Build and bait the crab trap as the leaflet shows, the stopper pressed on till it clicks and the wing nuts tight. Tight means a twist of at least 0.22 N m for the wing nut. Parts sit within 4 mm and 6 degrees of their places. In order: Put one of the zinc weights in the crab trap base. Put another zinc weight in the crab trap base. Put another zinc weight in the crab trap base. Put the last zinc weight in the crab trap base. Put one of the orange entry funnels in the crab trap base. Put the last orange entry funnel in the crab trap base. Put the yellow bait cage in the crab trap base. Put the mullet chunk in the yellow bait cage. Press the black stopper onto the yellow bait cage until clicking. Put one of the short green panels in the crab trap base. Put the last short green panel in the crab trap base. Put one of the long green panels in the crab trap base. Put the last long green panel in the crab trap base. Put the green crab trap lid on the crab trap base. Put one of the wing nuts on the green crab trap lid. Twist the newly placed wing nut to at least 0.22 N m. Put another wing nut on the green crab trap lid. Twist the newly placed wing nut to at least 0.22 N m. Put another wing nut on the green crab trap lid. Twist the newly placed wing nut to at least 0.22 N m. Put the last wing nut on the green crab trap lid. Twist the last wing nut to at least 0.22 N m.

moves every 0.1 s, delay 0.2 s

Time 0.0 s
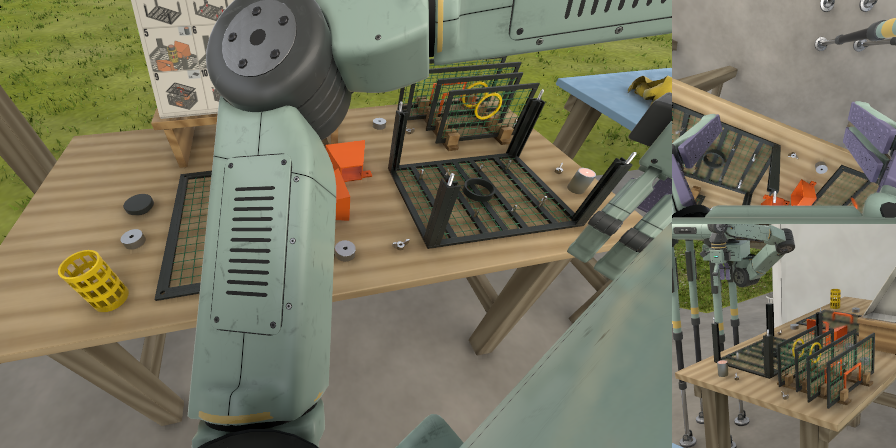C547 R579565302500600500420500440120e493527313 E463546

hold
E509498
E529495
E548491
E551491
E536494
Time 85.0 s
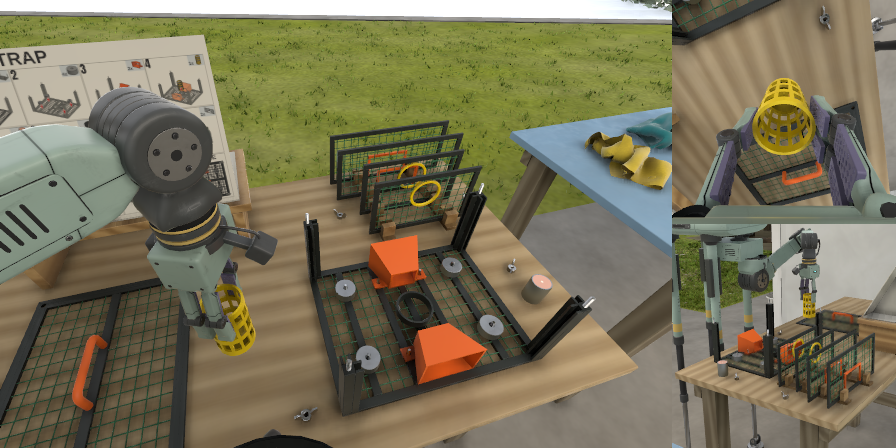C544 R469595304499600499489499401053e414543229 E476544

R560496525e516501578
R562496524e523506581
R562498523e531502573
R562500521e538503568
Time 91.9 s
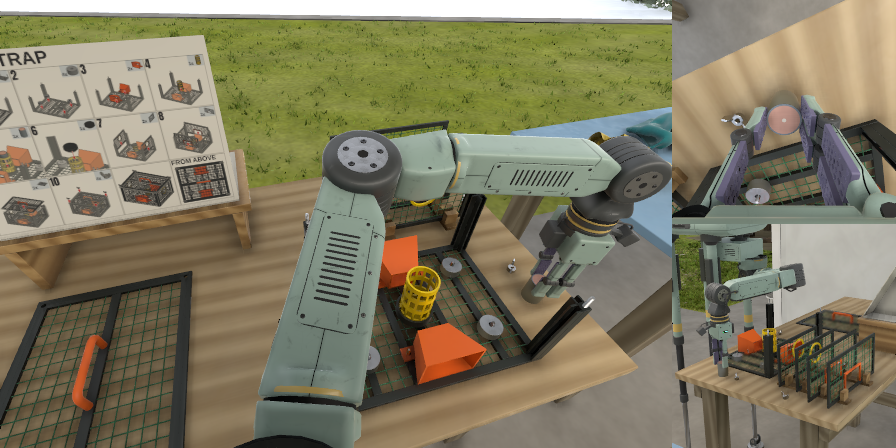C544 R601624335500600500489500401034e510561327 E476544

R458468493
R450469492
R448470492
R448471492
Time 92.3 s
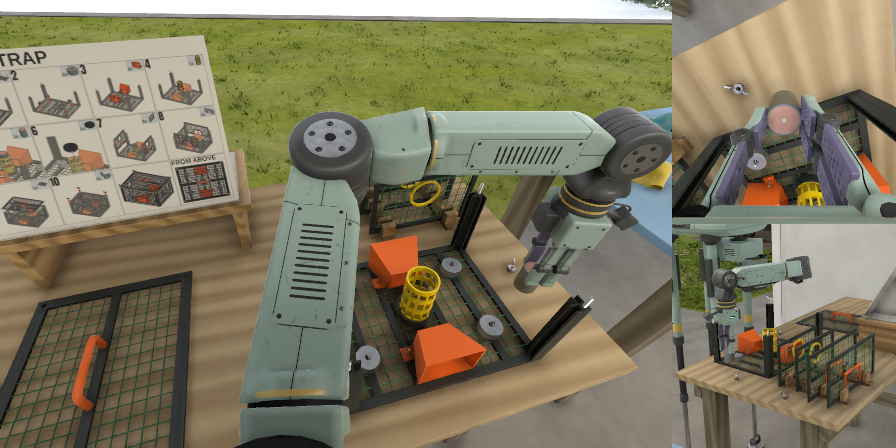C544 R589612334501600501489501401034e499554326 E476544

R448473492
R447475491
R446477491
R448482492
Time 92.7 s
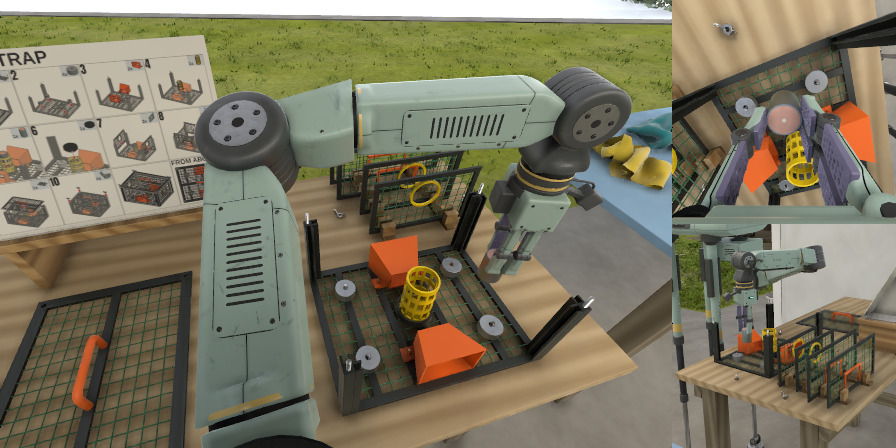C544 R567599330501600501489501401034e477548322 E476544

R452488493e457504482
R465498495
R479505497
R492505498
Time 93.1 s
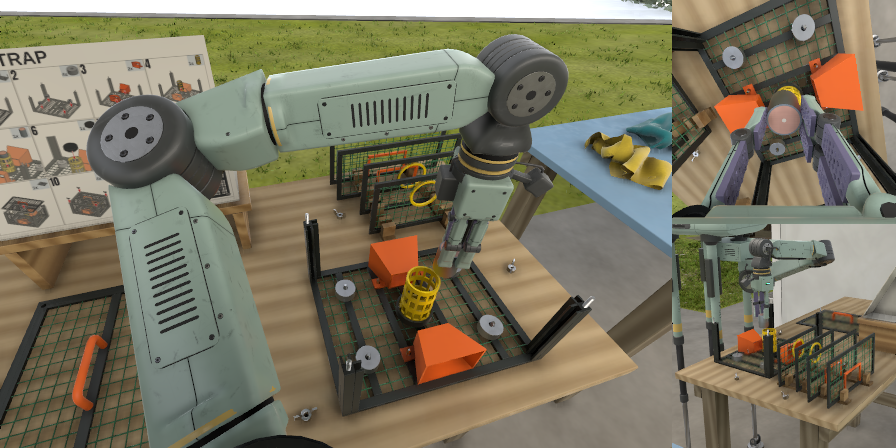C544 R545591327501600501490501401034e457547314 E476544

R497503499500500500500
hold
hold
R501514501
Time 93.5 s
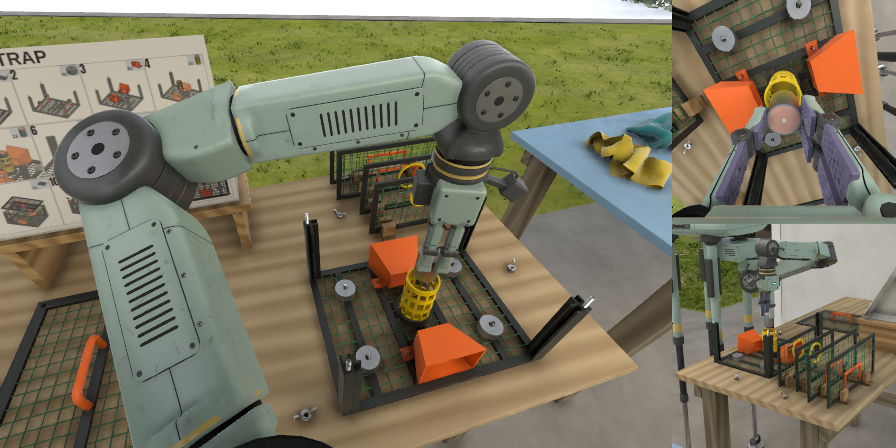C544 R540593325500600500489500401034e452548312 E476544

R502527502
R502532501
R501526500500500500500
R500516499
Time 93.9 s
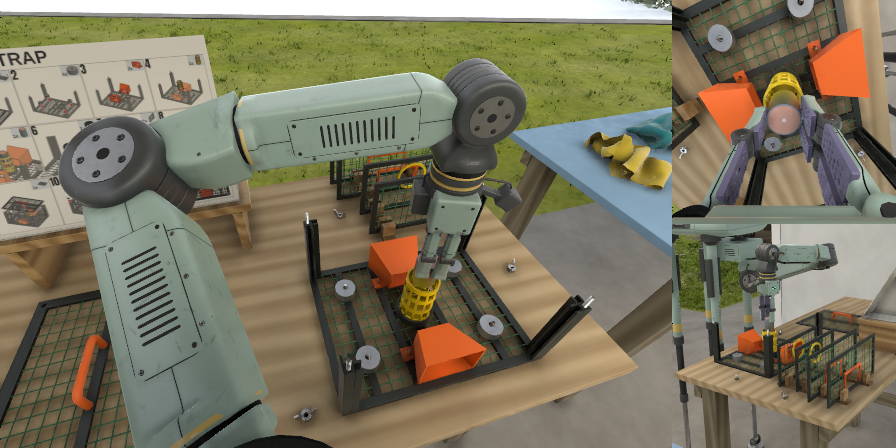C544 R540599326500600500489500401034e451551313 E476544

hold
hold
hold
hold
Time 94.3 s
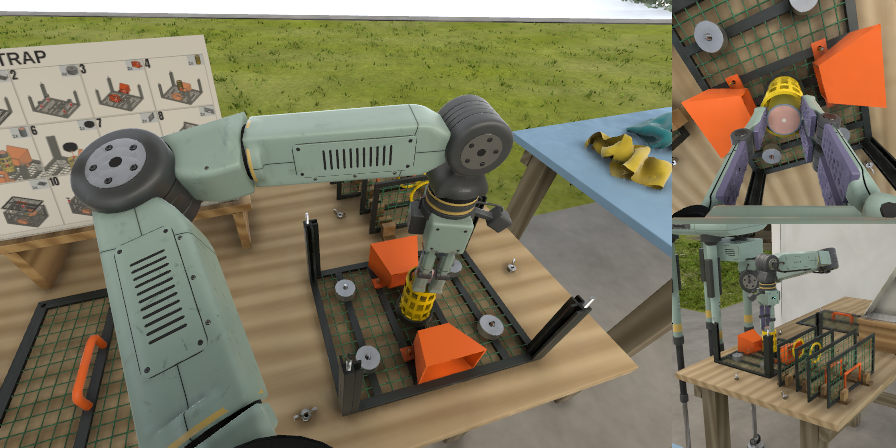C544 R540607326500600500489500401034e451554314 E476544

R500500500500500500515
hold
hold
hold
hold
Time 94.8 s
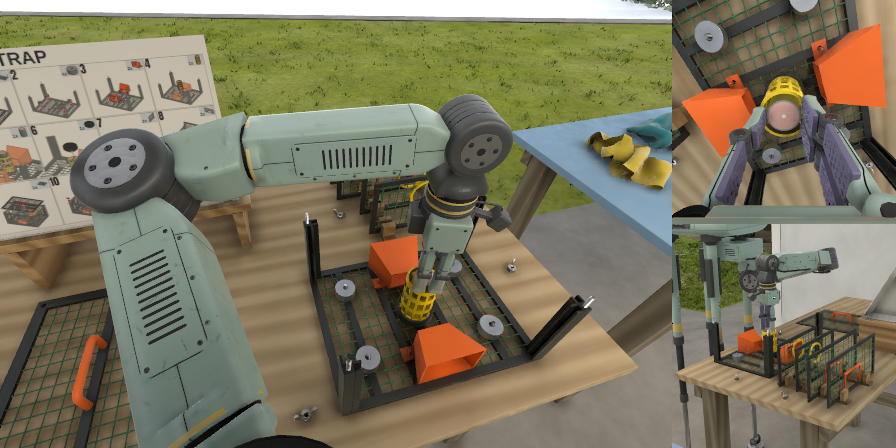C544 R540606326500600500489500401039e451554314 E476544

hold
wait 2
R499497492500494500484
R499495485500489500500
R500497484500486500500
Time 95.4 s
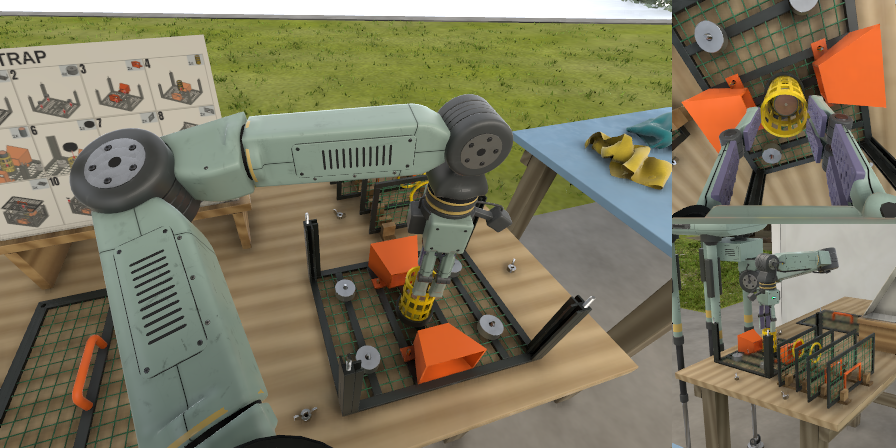C544 R540606326500600500489500401049e451554314 E476544

R501502488499484500500
R502505494499483500500
R503506499500483500500
R504506500500483500500
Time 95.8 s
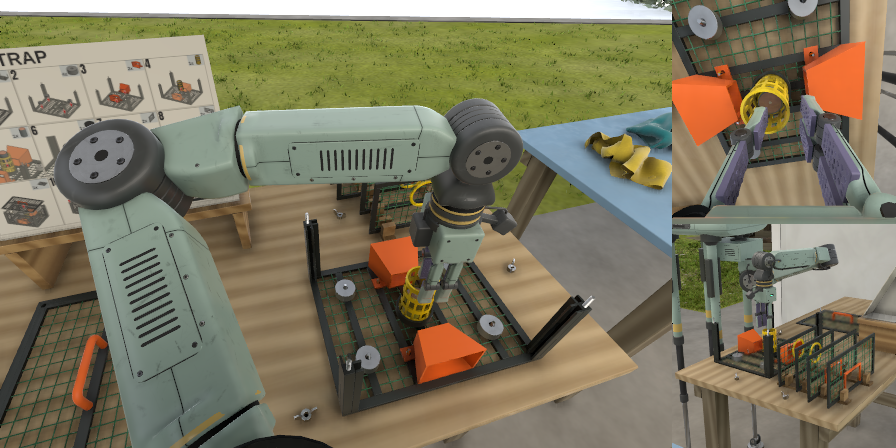C544 R540606320500600500509500400033e450550312 E476544

R504508501500484500500
R501515500500489500500
R499523499500494500500
R498524499
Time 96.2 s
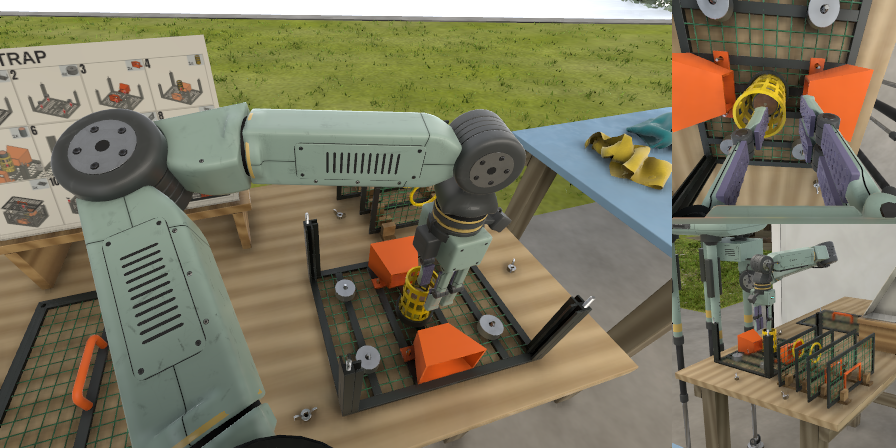C544 R542609320500600500534500406033e452548312 E476544

R499519500
R501511500
R503504500
R504502501
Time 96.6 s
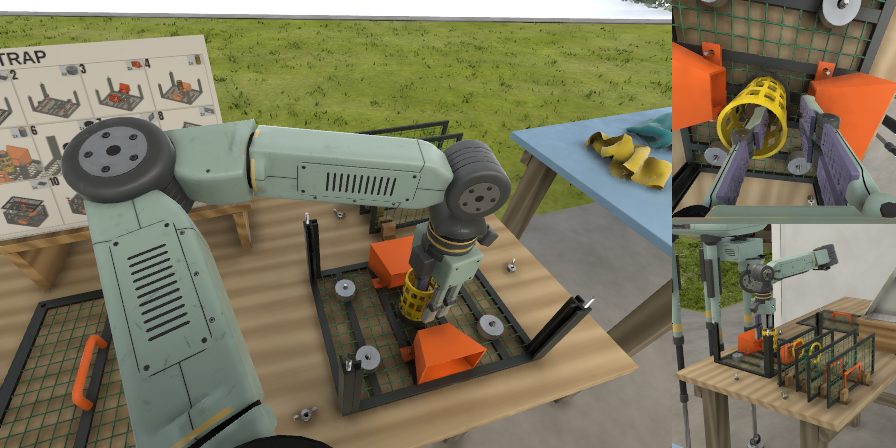C544 R541618319500600500539500408033e451551313 E476544

R503499502
R501488501
R500474500
R499464500
